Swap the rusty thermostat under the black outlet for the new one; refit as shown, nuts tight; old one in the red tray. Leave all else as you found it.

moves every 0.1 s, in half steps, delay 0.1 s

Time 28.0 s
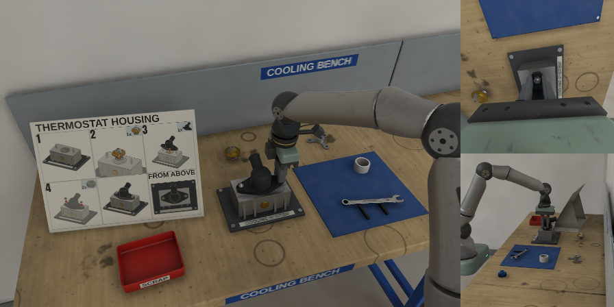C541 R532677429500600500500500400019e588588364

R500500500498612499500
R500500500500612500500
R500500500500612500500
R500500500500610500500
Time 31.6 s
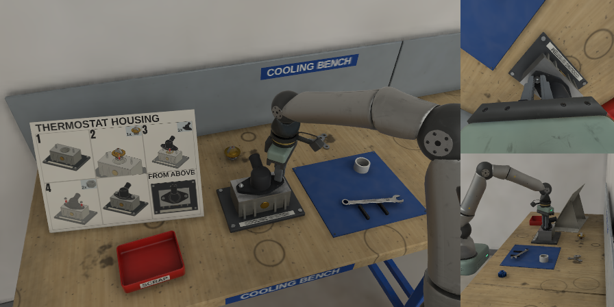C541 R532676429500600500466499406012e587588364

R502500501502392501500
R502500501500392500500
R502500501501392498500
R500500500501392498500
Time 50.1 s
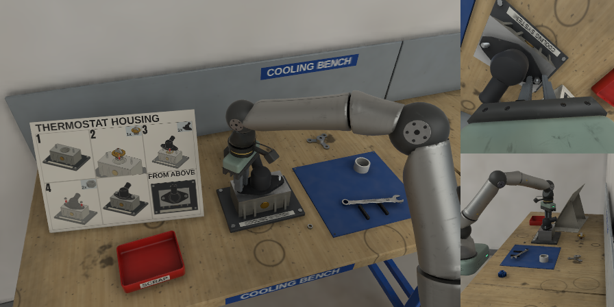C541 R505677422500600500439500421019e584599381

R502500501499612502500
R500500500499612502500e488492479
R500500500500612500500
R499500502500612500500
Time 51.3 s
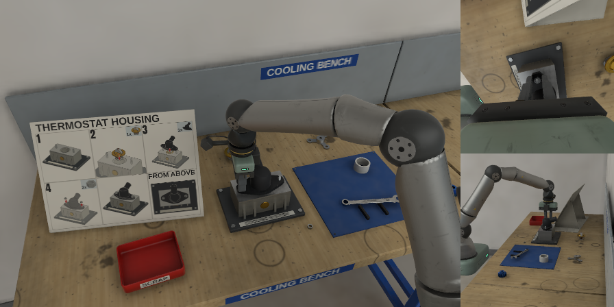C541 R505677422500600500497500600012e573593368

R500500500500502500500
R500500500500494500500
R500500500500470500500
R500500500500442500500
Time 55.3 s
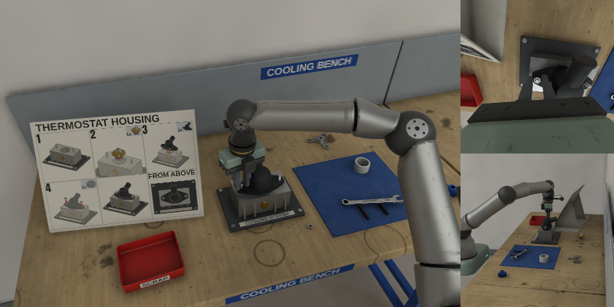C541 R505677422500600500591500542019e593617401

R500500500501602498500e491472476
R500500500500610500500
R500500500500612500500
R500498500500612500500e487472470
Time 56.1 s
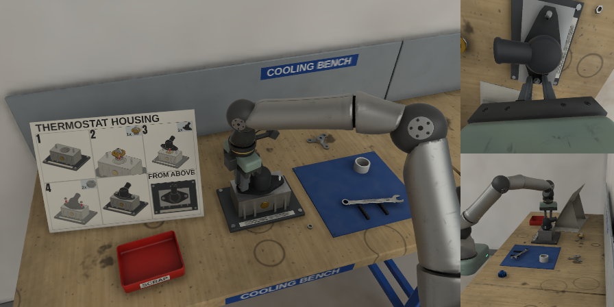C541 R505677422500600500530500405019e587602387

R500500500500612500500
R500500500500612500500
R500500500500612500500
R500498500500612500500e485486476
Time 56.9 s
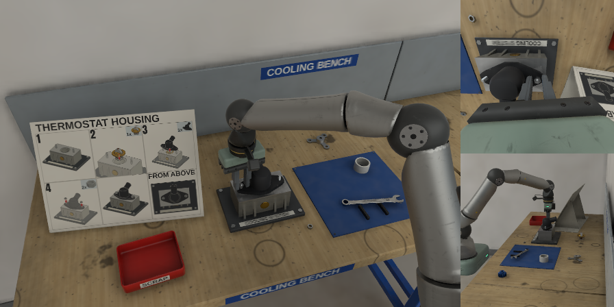C541 R505677422500600500401500485019e579596375

R500500500500612500500e489492482
R500500500500612500500
R499500502500612500500
R500500500500612500500
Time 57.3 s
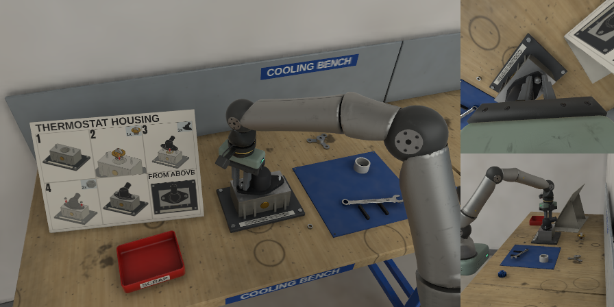C541 R505677422500600500424500564019e576594371

R500500500500608500500
R500500500500592500500
R500500500500570500481
R500500500500540500500
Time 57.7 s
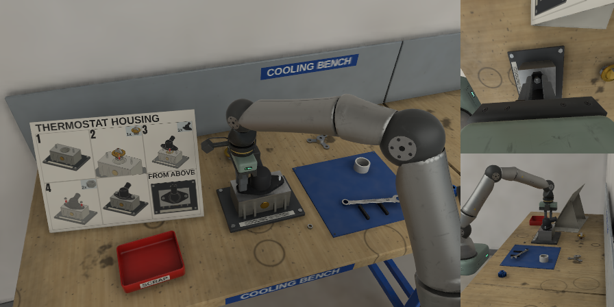C541 R505677422500600500488500599019e573593368

hold
hold
R500500500500494500500
R500500500500472500500e510502509
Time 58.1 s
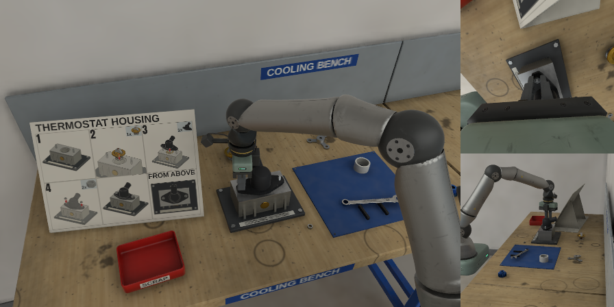C541 R505677422500600500499500600012e573593367

R500500500500442500500
R500500500500416500500
R500500500500398500500
R500500500500390500500
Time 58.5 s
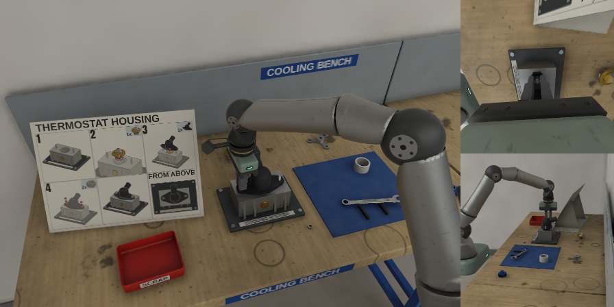C541 R505677422500600500451500587012e576594370

R501500498500388500500
R501500498500388500500e520508523
R501500498500388500500
R501500498500388500500
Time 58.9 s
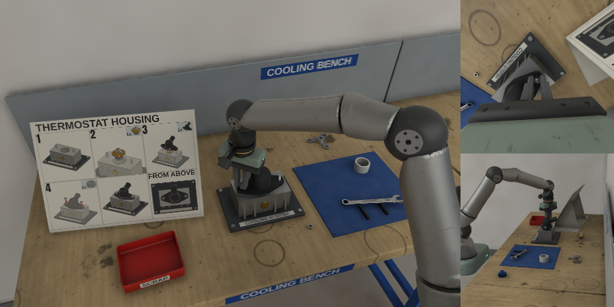C541 R505677422500600500402500520012e579595375

R501500498498388499500
R501500498498388499500
R501500498500388500500e520516530
R501500498500388500500
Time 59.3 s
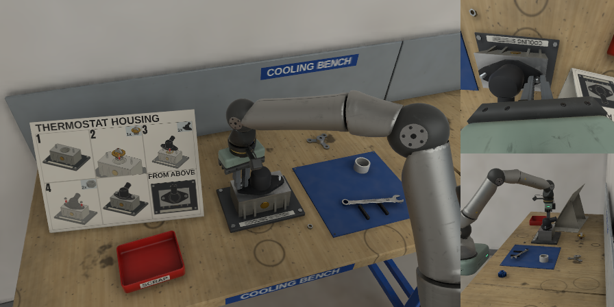C541 R505677422500600500421500439012e583598380

R503500499500388500500
R503500499501388498500
R503500499501390498500e517522533
R503500499500388500500
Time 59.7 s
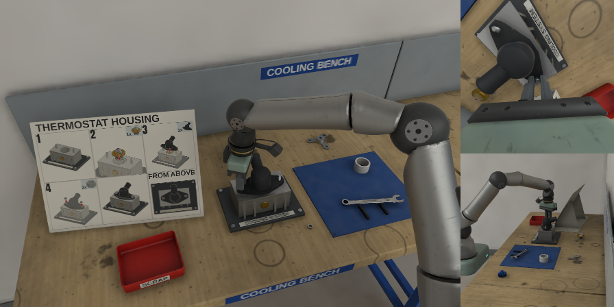C541 R505677422500600500494500400012e587602386

R503500499500388500500
R503500499501390498500
R503500499501388498500e514530534
R502500501500388500500
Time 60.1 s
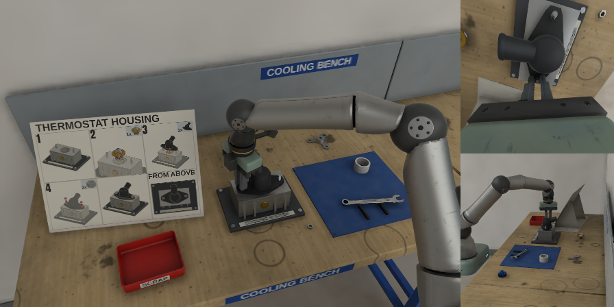C541 R505677422500600501572500430012e590607393

R502500501498388499500
R502500501501388498500
R502500501500392500500e510534528
R502500501500408500500
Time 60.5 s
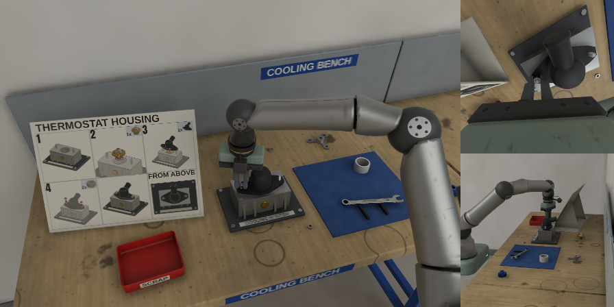C541 R505677422500600500600500509012e593614399

R500500500500428500500
R500500500500460500500
hold
R502500501500498500500
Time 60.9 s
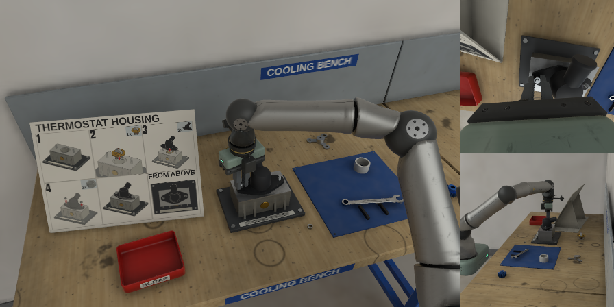C541 R505677422500600500586500550012e593617402

hold
hold
R500500500500502500510
R500500500501502498507
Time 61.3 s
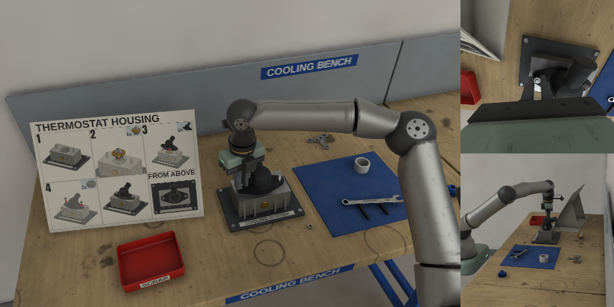C541 R505677422500600500586500551012e594617402

R500500500500504500500
R500500500500528500500
R500500500500558500500e497486491
R499500497500584500500
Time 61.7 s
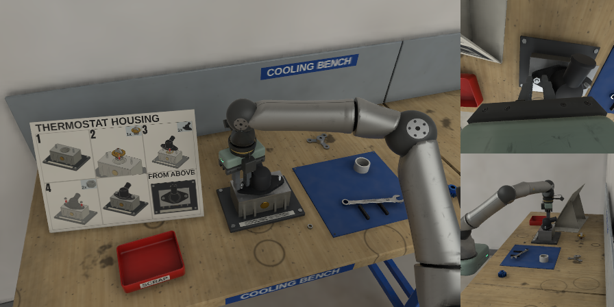C541 R505677422500600500593500536019e593615400

R500500500500602500500
R500498500500610500500e490470472
R500500500500612500500
R502500501500612500500
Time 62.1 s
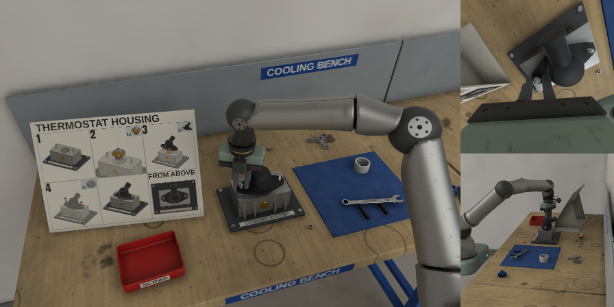C541 R505677422500600500596500471019e591610396

R499498497500612500500
R500500500500612500500e486476472
R500500500500612500500
R500500500500612500500
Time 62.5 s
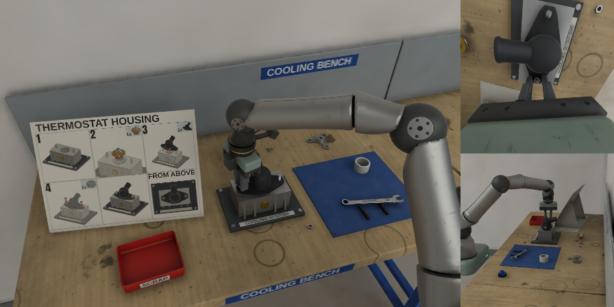C541 R505677422500600500530500405019e587603387

R500500500500610500500
R499500502500610500500e487484477
R500500500500612500500
R500500500500612500500
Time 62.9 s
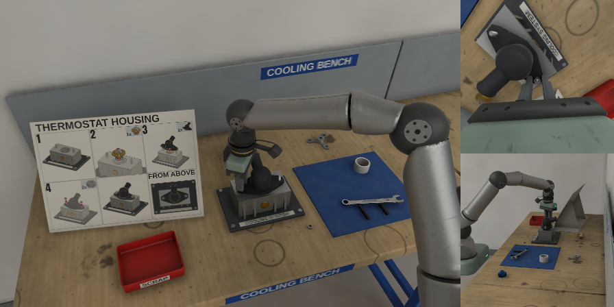C541 R505677422500600500457500410019e584599383

R500498500500612500500
R500500500500612500500
R500500500500612500500e488492479
R500500500500610500500
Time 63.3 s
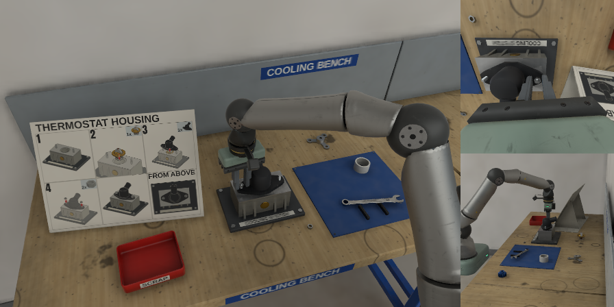C541 R505677422500600500401500485019e580596376

R500500500500612500500
R498498499500612500500
R502500501500612500500
R502500501502612501500e491494482
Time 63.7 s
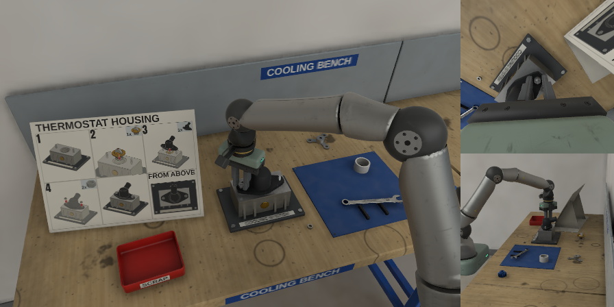C541 R505677422500600499424501565019e576594371

R500500500502608501500
R500500500500592500500
R498500499500570500481
R500500500500540500500
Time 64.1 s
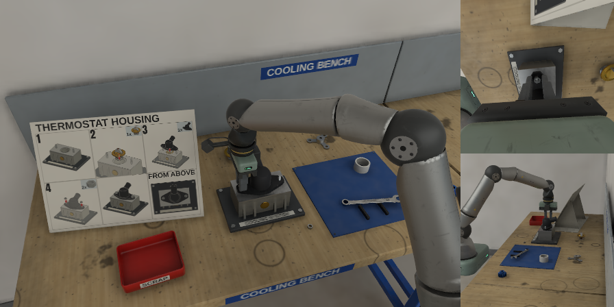C541 R505677422500600500488500599019e574593368

hold
hold
R500500500500494500500
R500500500500470500500
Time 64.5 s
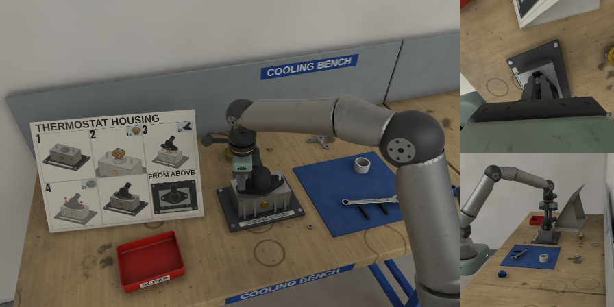C541 R505677422500600500499500600012e573593368

R500500500500442500500
R500500500500414500500
R500500500500396500500
R500500500500388500500e520504523
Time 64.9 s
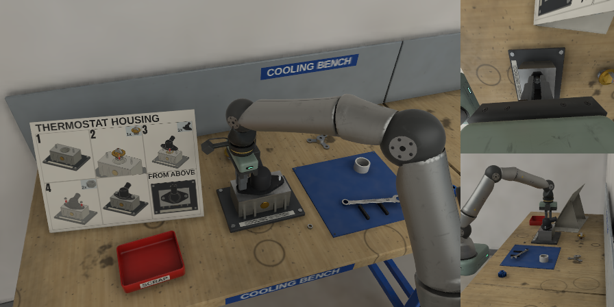C541 R505677422500600500450500587012e575594370

R500500500500386500500
R501500498500386500500
R501500498500386500500
R501500498500386500500
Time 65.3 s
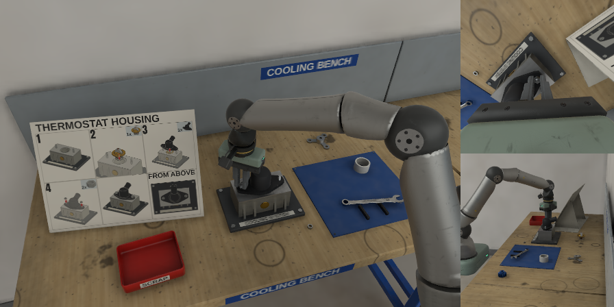C541 R505677422500600500402500518012e579595375

R501500498500386500500e518514527
R501500498498386499500
R501500498498386499500
R501500498501386498500
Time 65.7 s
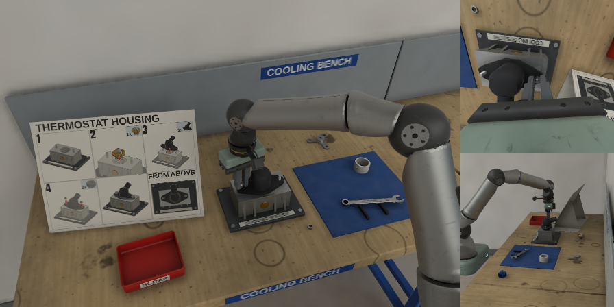C541 R505677422500600500417500445012e582597379

R503500499500386500500e519518532
R503500499500386500500
R503500499500386500500
R501500498501386498500e517524533
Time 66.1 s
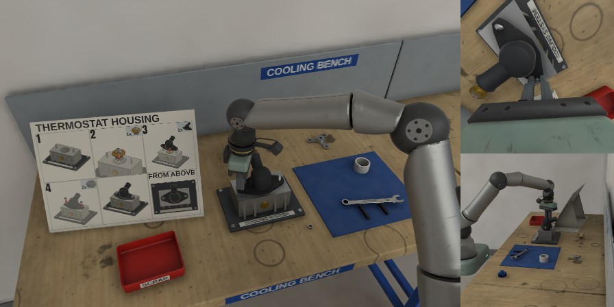C541 R505677422500600500500500400012e587602386

R501500498501386498500
R503500499500386500500
R503500499500390500500
R502500501498406499500e511528529
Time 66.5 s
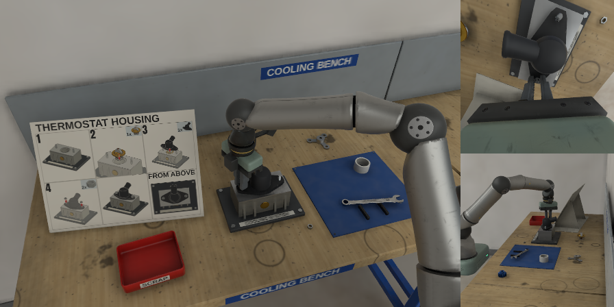C541 R505676422500600500577500436012e591607393

R500500500499428497500
R500502500500460500500
hold
hold
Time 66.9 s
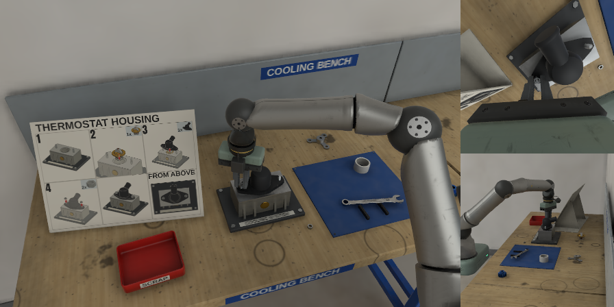C541 R505676422500600500597500475012e592610396

hold
R500486500
R501474498
R501470492500508500500
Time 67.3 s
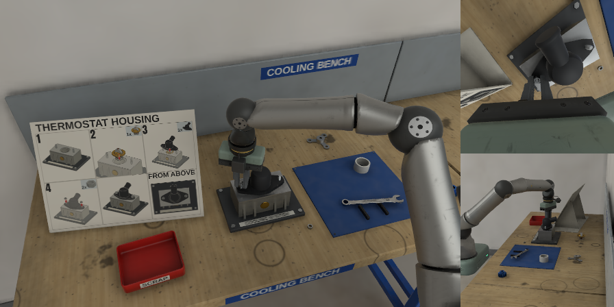C541 R505675422500600500597500475012e592610396

R499476485500522500500
R496488467500546500500e497478478
R493502449500570500500e494470467
R492508434500590500500e490458453
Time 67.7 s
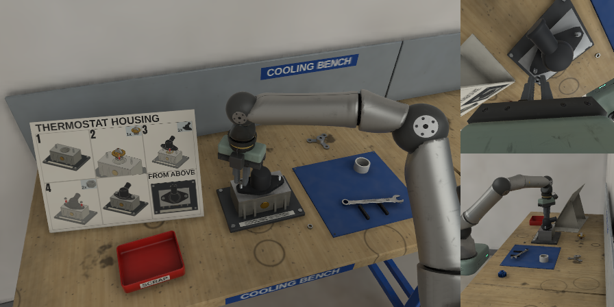C541 R505671418500600500590500457012e591606392

R491510424500604500500e486452441
R490510421498608499500e484454434
R491512424498608499500e481460435
R494520435500602500500e483468444
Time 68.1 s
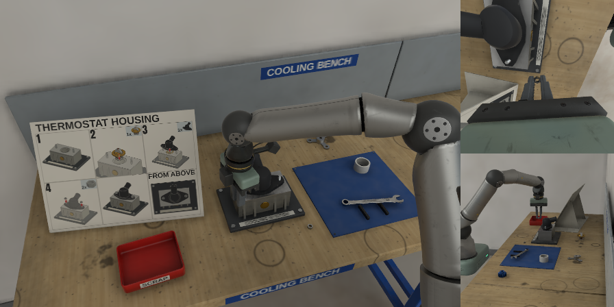C541 R502673400500600500527500404012e587594376

R496534448500594500500
R496556467497586501500
R497576484499580502500
R499584496500566500500
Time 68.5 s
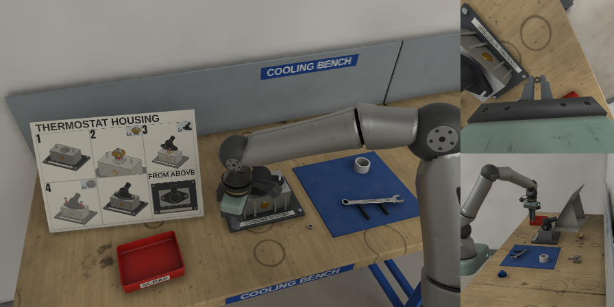C541 R501683390500600500458500409012e582591370

R501580498500548500500
R500558500500526500500
R500532500
R500512500
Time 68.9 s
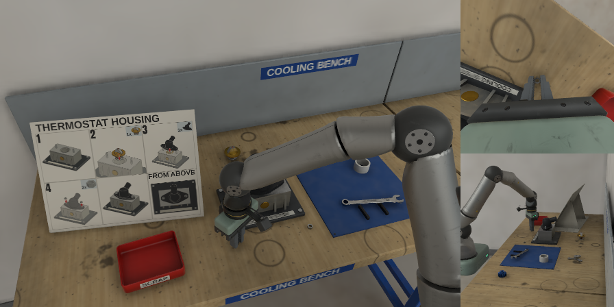C541 R501698390500600500433500426012e578594372

R500504500
R500500500500500500500
R500500500
R500500500500500500510
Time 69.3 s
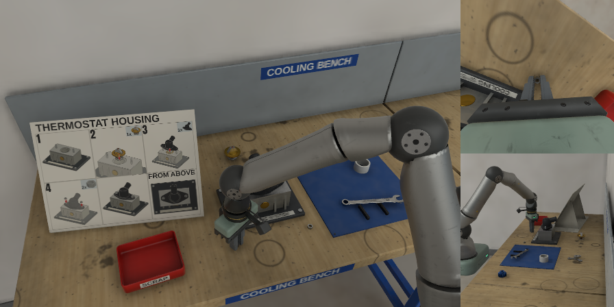C541 R501699390500600500433500426012e577594372

R500500500500500500509
hold
hold
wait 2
R500488500500500500503
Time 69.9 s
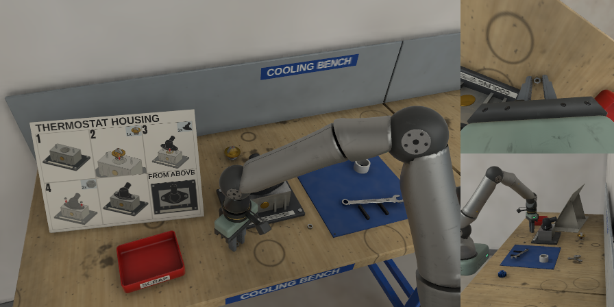C541 R501699390500600500433500426021e577594372

R500470500500502500513e513492494
R506448506500506500500e522484484
R513430517500514500516e528478473
R528422530500530500500
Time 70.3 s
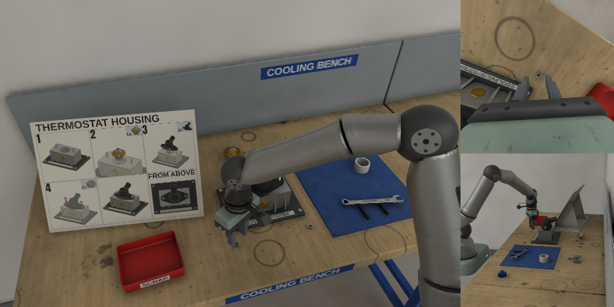C541 R503688391500600500429500430050e582591368

R541422543500544500516
R548422552500550500500
R548426558500550500507
R541438568500542500500
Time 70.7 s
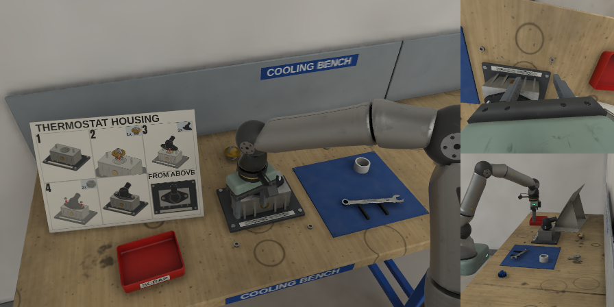C541 R511673401500600500411500455073e587587361

R531454578498528499500
R521474583498514499500
R513490582501506498500
R507504563
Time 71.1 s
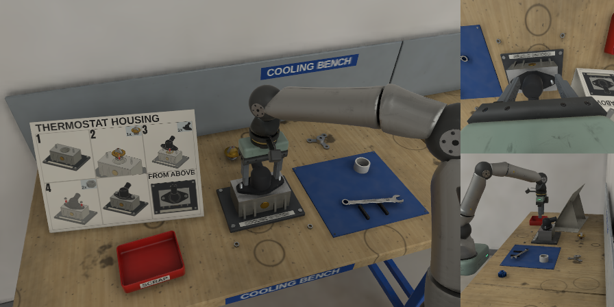C541 R518664420500600499404500473073e589589366

R503516541
R502534520e503512524
R502548507
R501542503
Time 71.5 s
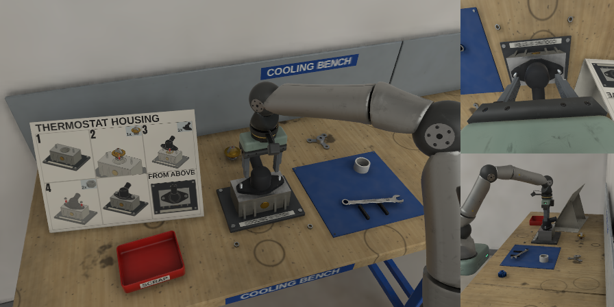C541 R519671426500600500404500473073e589592372

R500528500
R500514500
R500504500500500500460
R500500500500500500460
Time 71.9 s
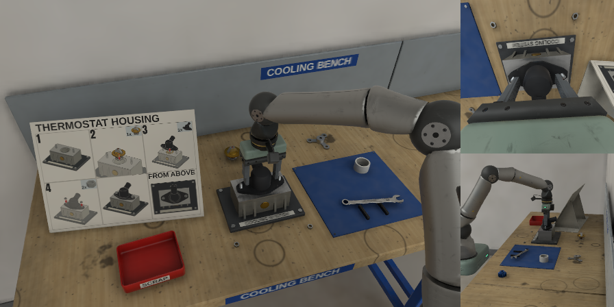C541 R519675426500600500404500473055e588592373

R500500500500500500460
R500500500500500500490
R500500500500500500490
R500500500500500500490
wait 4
R500486500
R500472500
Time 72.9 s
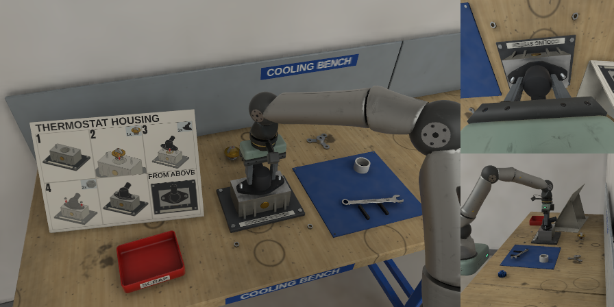C541 R519674426500600500404500473056e588592373

R501458498
R501452496
R503460484
R507474471
